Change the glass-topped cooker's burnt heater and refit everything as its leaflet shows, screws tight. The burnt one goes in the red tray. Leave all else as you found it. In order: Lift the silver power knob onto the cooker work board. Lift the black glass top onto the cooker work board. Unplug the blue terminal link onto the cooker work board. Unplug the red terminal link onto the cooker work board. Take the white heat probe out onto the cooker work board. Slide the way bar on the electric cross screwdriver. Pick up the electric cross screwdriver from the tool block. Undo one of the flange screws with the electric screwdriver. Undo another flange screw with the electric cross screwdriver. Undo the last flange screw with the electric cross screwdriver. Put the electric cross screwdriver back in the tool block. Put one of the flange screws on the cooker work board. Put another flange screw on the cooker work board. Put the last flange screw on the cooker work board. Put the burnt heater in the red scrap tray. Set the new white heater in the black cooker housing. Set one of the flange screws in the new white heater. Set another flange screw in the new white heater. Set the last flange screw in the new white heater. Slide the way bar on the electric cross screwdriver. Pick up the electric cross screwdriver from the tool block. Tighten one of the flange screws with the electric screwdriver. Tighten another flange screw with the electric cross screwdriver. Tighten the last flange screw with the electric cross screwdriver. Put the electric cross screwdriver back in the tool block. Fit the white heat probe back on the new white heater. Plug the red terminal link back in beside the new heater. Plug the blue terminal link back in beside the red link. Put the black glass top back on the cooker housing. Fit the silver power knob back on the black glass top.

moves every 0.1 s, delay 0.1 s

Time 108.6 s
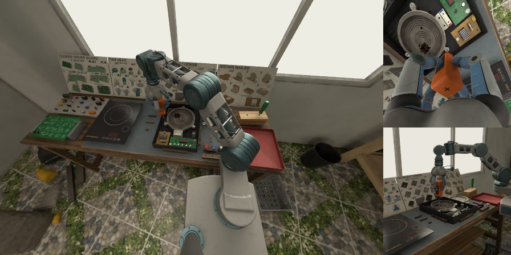C555 R454635382500600501400500500035t500472656i528500657m500526657r474500657e508570334 E503555

Ri457497470m501456468r543497470
R501507500i456497470m501456468r543497470
R501502500i456497470m501456468r543497470
R500496500i456497470m501456468r543497470
R500494500i456497469m501456467r543497469
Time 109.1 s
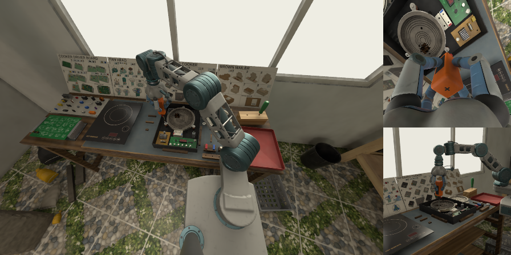C555 R454635382500600500400500500035t500472656i528500657m500526657r474500657e508569334 E503555

Ri456497469m501456467r543497469
Ri456497469m501456467r543497469
Ri456497469m501457467r543497469
Ri456497470m501457468r543497470
R501495501i456497469m501457468r543497469
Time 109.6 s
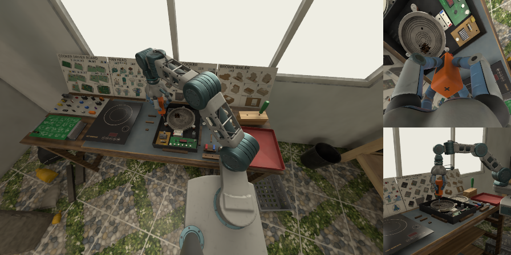C555 R455634382500600500400500500035t500472656i528500657m500526657r474500657e508569334 E503555

R503486503i456497469m501456468r543497469
R509483511i456497469m501456468r543497469
R518489525i456497469m501457468r543497469
R528497537i456497469m501457468r543497469
R532501543i456497469m501457468r543497469e510517525
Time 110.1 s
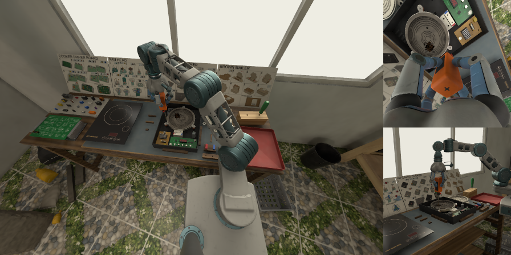C555 R458629387500600500400500500035t500472656i528500657m500526657r474500657e509569336 E503555

R534500545i456497469m501457468r543497469e507518526
R535500546i456497469m501457468r543497469e504519525
R531501542i456497469m501457468r543497469
R525500535i456497469m501457468r543497469
R521500531i456497469m501457468r543497469
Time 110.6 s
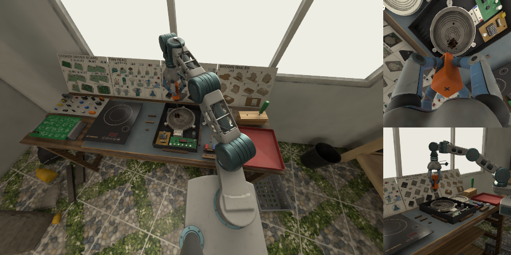C555 R476630410500600499400500500035t500472656i528500657m500526657r474500657e511579349 E503555

R517503524i456497469m501457468r543497469
R511510515i456497469m501457468r543497469
R507510508i456497469m501457468r543497469
Ri456497469m501457468r543497469
Ri456497469m501457468r543496469
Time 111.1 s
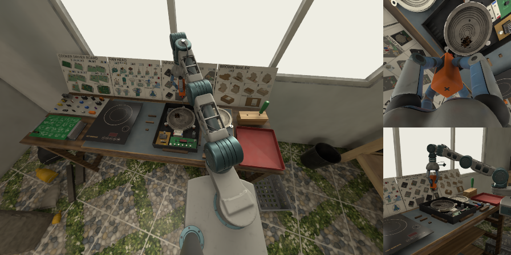C555 R484633421500600500400500500035t500472656i528500657m500526657r474500657e507591357 E503555

R499498500i456497469m501457468r543496469
Ri456497469m501457468r543496469
Ri456496469m501457468r543496469
R500499500500500500500i456496469m501457468r543496469
R500502500i456496469m501457468r543496469e500494498
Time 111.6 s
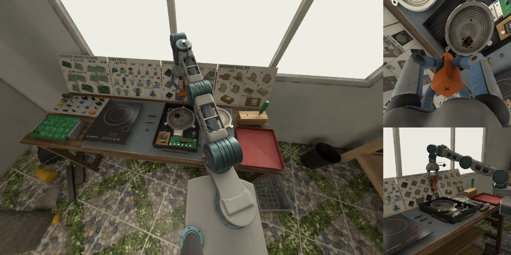C555 R484633422500600500400500500035t500472656i528500657m500526657r474500657e507592357 E503555

R500504500i456496469m501457468r543496469e499489495
Ri456496469m501457468r543496469e498492496
R500500499i456496469m501457468r543496469
R501499500i456496469m501457468r543496469
Ri456496469m501457468r543496469
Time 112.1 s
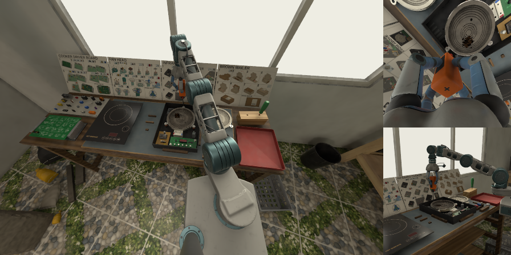C555 R484635422500600500400500500035t500472656i528500657m500526657r474500657e507588356 E503555

Ri456496469m501457468r543496469
Ri456496469m501457468r543496469
Ri456496469m501457468r543496469
Ri456496469m501457468r543496469
R500502499i456496469m501457468r543496469
R500504499i456496469m501457468r543496469
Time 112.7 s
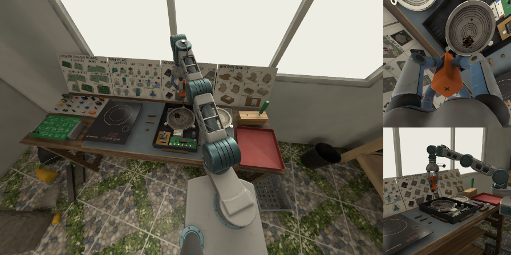C555 R484635422500600500400500500035t500472656i528500657m500526657r474500657e507589356 E503555

R500505499i456496469m501457468r543496469e497493494
R501506499i456496469m501457468r543496469e496494495
Ri456496469m501457468r543496469
R500506501i456496469m501457468r543496469
Ri456496469m501457469r543496470
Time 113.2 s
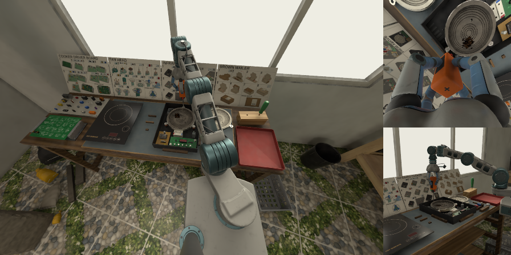C555 R484636422500600501400500500035t500472656i528500657m500526657r474500657e506585354 E503555

Ri456496469m501457469r543496470
Ri456496469m501457469r543496470
Ri456496469m501457469r543496470
Ri456496469m501457469r543496470
Ri456496469m501457469r543496470
Ri456496469m501457469r543496470
Ri456496469m501457469r543496470
Ri456496469m501457469r543496470
Ri456496469m501457469r543496470
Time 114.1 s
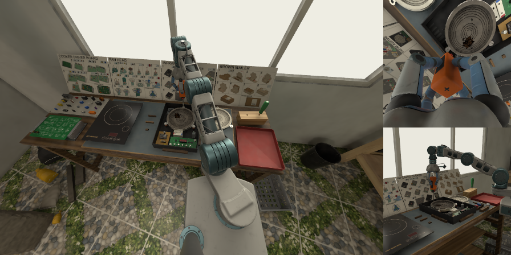C555 R484636422500600501400500500035t500472656i528500657m500526657r474500657e506585354 E503555

Ri456496469m501457469r543496470
Ri456496469m501457469r543496470
Ri456496469m501457469r543496470
Ri456496469m501457469r543496470
Ri456496469m501457469r543496470
Ri456496469m501457469r543496470
Ri456496469m501457469r543496470
Ri456496469m501457469r543496470
Ri456496469m501457469r543496470
Ri456496469m501457469r543496470
Ri456496469m501457469r543496470
Ri456496469m501457469r543496470
Ri456496469m501457469r543496470
Ri456496469m501457469r543496470
Ri456496469m501457469r543496469
Ri456496469m501457469r543496469
Ri456496469m501457469r543496470
Ri456496469m501457469r543496470
Ri456496469m501458469r543496469
Ri456496469m501458469r543496469
Ri456496469m501458469r543496469
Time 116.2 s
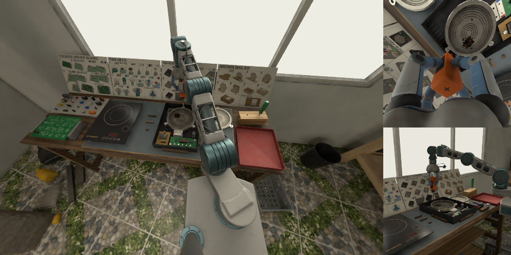C555 R484636422500600501400500500035t500472656i528500657m500526657r474500657e506585354 E503555

Ri456496469m501458469r543496469
Ri456496469m501458470r543496470
Ri456496469m501458470r543496470
Ri456496469m501458470r543496470
Ri456496469m501458470r543496470
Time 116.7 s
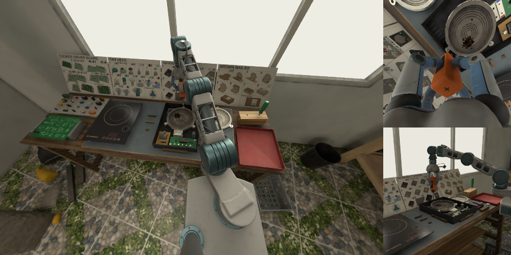C555 R484636422500600501400500500035t500472656i528500657m500526657r474500657e506585354 E503555

Ri456496469m501458470r543496470
Ri456496469m501458470r543496470
Ri456496469m501458470r543496470
Ri456496469m501458470r543496470
Ri456496469m501458470r543496470
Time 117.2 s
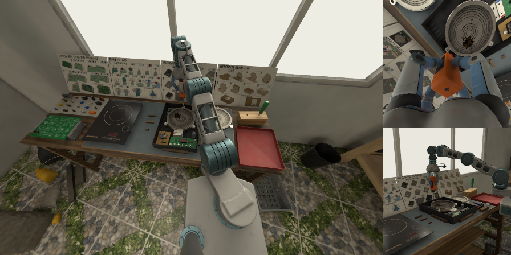C555 R484636422500600501400500500035t500472656i528500657m500526657r474500657e506585354 E503555

Ri456496469m501458470r543496470
Rt500528486i456496469m501458470r543496470
Ri456496469m501458470r543496470
Ri456496469m501458470r543496470
Rt500527487i456496469m501458470r543496470
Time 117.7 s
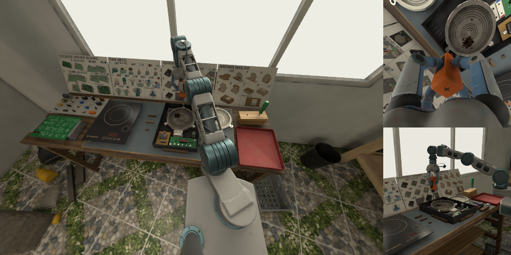C555 R484636422500600501400500500035t500472656i528500657m500526657r474500657e506585354 E503555

Ri456496469m501458470r543496470
Ri456496469m501458470r543496470
Rt500527486i456496469m501458470r543495469
Ri456496469m501458470r543495469
Ri456496469m501458470r543495469
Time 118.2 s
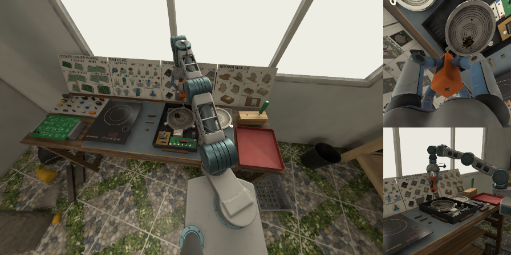C555 R484635422500600501400500500035t500472656i528500657m500526657r474500657e506585354 E503555

Rt500529484i457500472m500457470
hold
hold
hold
hold
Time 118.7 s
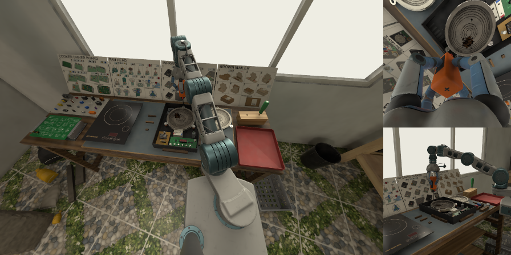C555 R484635422500600501400500500034t500472656i528500657m500526657r474500657e506585354 E503555

R500501501
R500496501
R500495501
hold
hold
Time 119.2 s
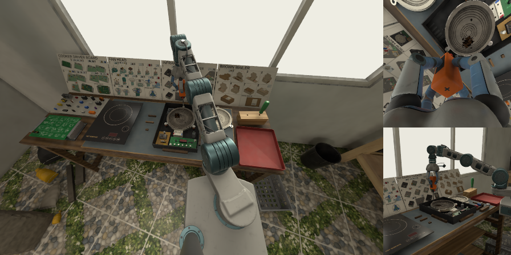C555 R484634421500600500400500500035t500472656i528500657m500526657r474500657e506588355 E503555

R500499500
hold
hold
R501496498501500501500
R501493496502500501500e503471485
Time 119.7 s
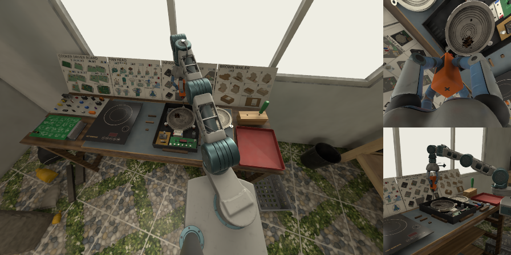C555 R484634421500600500400500500035t500472656i528500657m500526657r474500657e506588355 E503555

R501489493503500501500e504469483
R504488493503500501500e504473484
R504487490e505476483
R505487486501501500500e506475481
R514491485501509501500e506476480
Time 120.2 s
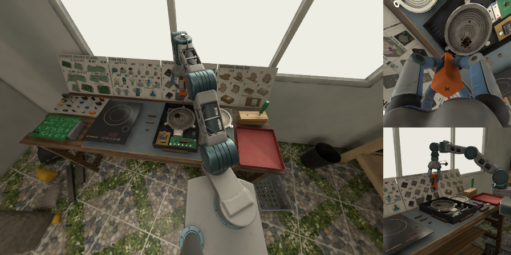C555 R485629418499600504400499500035t500472656i528500657m500526657r474500657e508574347 E503555

R522495485500518501500e508479480
R531496483499527500500e512478479
R539495480499534500500e515477476
R544495477499537501500e516479475
R544495476498538501500
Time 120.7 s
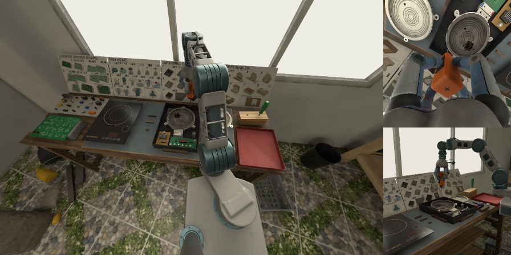C555 R500627408500600505410497543035t500472656i528500657m500526657r474500657e513562336 E503555

R544496476498539500500
R545496477498539500500
R544495476498539501500
R544495477498539501500
R544496479499538500500
